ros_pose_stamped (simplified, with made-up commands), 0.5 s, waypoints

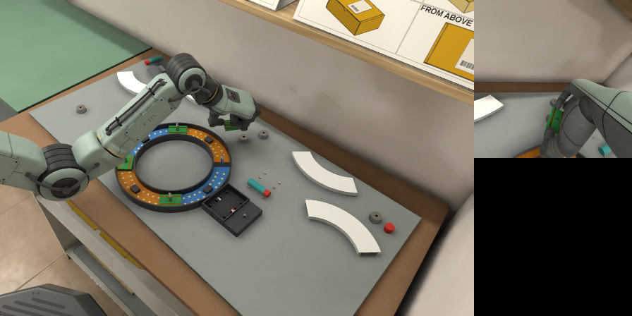R 591 -506 834, 22 9 -97, 41 -91 1, 28, tips 22 24 131, 22 89 131, 8 54 76, -14 51 67. Base. Camera -176 -660 1510, 68 12 -72, 22 -97 5
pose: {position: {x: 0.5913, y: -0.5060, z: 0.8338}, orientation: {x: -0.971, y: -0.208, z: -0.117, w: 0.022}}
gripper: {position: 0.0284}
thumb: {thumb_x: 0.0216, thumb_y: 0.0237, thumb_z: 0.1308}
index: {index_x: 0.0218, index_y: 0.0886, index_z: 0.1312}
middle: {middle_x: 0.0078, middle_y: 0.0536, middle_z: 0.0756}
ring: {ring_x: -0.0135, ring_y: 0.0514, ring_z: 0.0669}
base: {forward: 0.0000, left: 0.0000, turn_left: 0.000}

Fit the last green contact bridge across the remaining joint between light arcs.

pose: {position: {x: 0.5489, y: -0.5088, z: 0.8334}, orientation: {x: -0.864, y: -0.489, z: -0.106, w: 0.062}}
gripper: {position: 0.0132}
thumb: {thumb_x: 0.0222, thumb_y: 0.0317, thumb_z: 0.1290}
index: {index_x: 0.0226, index_y: 0.0815, index_z: 0.1297}
middle: {middle_x: 0.0078, middle_y: 0.0531, middle_z: 0.0764}
ring: {ring_x: -0.0135, ring_y: 0.0505, ring_z: 0.0674}
base: {forward: 0.0002, left: 0.0000, turn_left: 0.000}
